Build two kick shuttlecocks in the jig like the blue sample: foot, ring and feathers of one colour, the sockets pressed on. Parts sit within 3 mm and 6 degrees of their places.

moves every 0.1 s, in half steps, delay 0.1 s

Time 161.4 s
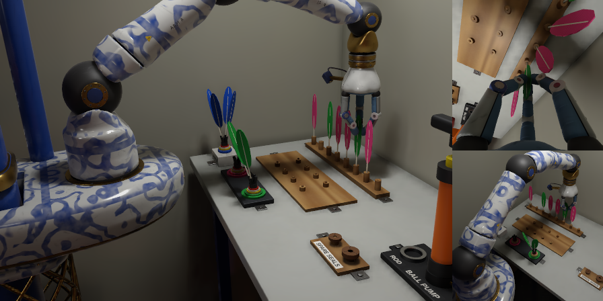C521 R573584507500600500596500527003t500492648i508506648m491506648e498496488

Rt500508497i495496497
Ri495496498
R500496500t500506498m502497498
R500492500
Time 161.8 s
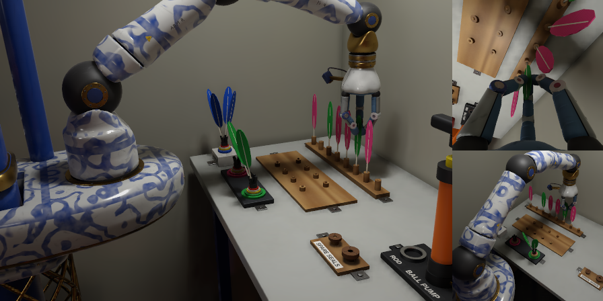C521 R573584507500600500596500527001t500492647i507506647m493506647e498496488

R500480500
R500466500
R500448500
R498434499
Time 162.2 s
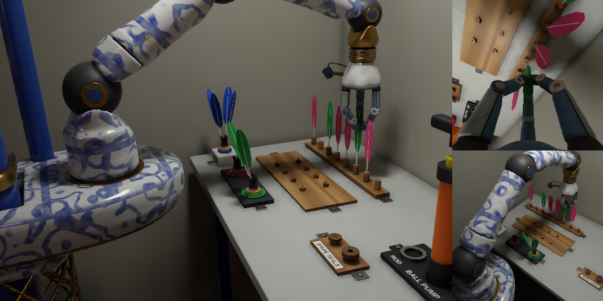C521 R573580507500600500596500527001t500493648i507506647m493506647e497495488

R486436491499508502500
R465454478500520506500
R449474472503530510500e466460494
R440492467503534510500
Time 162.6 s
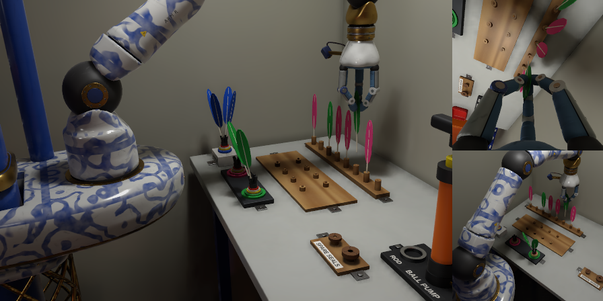C521 R570568505499600500598501521001t500493648i507506647m493506647e493489486

R439504464502534511500
R439506464502534511500
R439506464502534511500
R437506463502536511500
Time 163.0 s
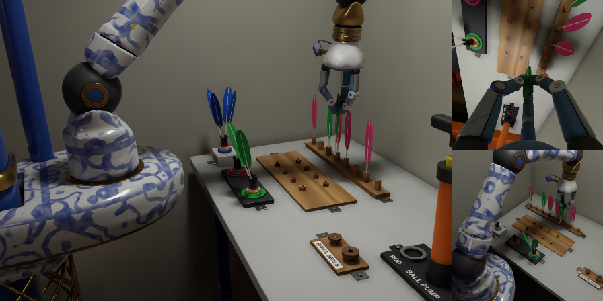C521 R557568497492600503600508496001t500493648i507506647m493506647e486481484

R437508463502536511500
R439506464504534512500
R441506465502532511500t500506497i497495498m501496499
R444506466502532511500
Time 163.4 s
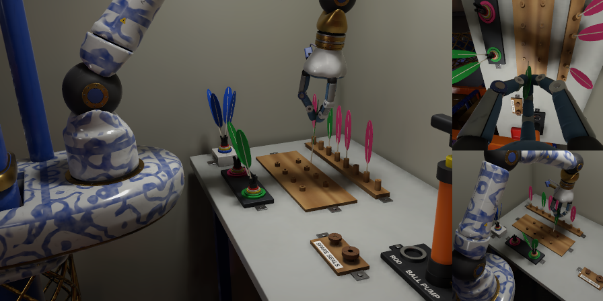C521 R544569490486599508595516472001t500493648i507506647m493506647e479475480

R456504475501524509500
R471502485502516507500
R484502492500508504500
R493502495499504502500
